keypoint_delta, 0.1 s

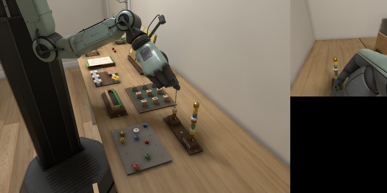R 100 354 626, 60 80 2, 3 0 -100, 1, tips 20 41 148, 22 69 150, 8 54 76, -14 51 68. Camera 528, 0 54 84, 100 0 0

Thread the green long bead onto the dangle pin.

R500524500500500496500500505t500511497i502489496m500500500r500500500
